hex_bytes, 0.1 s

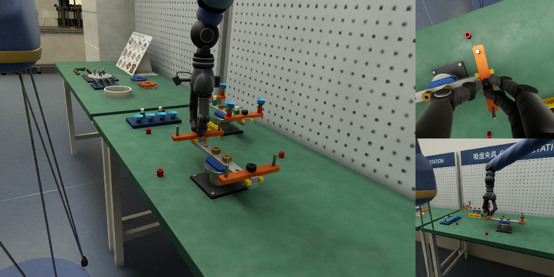R -2 318 865, 1 100 0, -18 0 98, 6, tips 0 -16 175, 15 18 178, -15 8 176. Base. Camera 446, 2 38 92, 100 -6 0

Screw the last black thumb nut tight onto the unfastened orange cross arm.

8008047FF7F98047F5FFF800800800800800800800800800800800800
